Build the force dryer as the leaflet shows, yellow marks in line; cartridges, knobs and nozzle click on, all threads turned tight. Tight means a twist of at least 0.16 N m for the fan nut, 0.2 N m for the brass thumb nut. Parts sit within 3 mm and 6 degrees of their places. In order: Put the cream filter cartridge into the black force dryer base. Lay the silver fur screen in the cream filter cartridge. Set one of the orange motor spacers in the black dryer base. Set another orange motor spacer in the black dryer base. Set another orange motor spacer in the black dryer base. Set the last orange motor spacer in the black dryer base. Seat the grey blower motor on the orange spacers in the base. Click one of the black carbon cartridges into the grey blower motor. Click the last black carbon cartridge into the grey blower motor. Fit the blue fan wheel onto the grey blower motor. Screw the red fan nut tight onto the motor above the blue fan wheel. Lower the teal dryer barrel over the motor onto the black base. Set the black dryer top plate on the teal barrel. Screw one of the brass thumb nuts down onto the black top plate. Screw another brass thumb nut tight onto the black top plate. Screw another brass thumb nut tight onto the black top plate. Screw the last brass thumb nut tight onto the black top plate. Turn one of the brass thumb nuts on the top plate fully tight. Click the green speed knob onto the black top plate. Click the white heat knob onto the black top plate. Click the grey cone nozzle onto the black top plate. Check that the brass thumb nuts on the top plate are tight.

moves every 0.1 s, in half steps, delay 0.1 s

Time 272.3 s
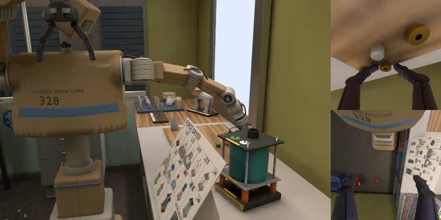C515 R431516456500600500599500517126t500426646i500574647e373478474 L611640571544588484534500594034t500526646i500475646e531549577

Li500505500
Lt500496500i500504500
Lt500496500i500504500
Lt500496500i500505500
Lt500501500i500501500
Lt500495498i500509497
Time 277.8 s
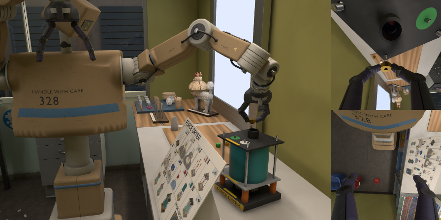C515 R431516455500600500599500517126t500426646i500574647e373478475 L583579501503588547400499508019t500518645i500483646e535502497

L494504504
L494512504500502500500
L494516504
L496516502e500506492
L496508502
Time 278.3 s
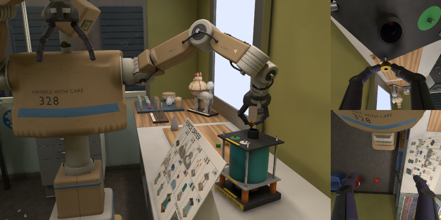C515 R431516456500600500599500517126t500426646i500574647e373478475 L582583501503588547400499509019t500518645i500483646e535502498

hold
hold
hold
L496504502
L496508502
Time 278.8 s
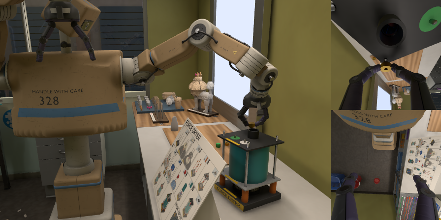C515 R431516455500600500599500517126t500426646i500574647e373478475 L582584501503588547400499509019t500518645i500483646e535502498

L498506506488500500500
L498498508474500501500
L496494508466500501500
L496494508466500503500
L496494508466500503500
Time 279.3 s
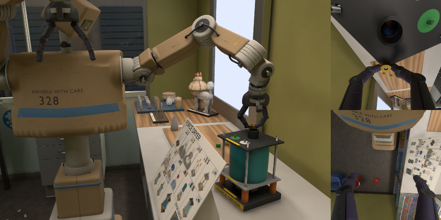C515 R431515456500600500599500517126t500426646i500574647e373478475 L582585502502596527400500509019t500518645i500483646e540499516

L496494508466500503500
L496496508466500503500
L496496508470500503500
L496496506480500501500
hold
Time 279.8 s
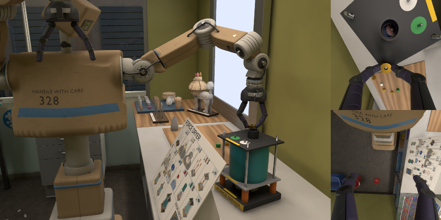C515 R431515456500600500599500517126t500426646i500574647e373478475 L582585502500600500400500509019t500518645i500483646e542501537

hold
L496496502
Lt500480491i500528487
L496498502t500470483i500542474
L496500502500508500500t500467480i500545469
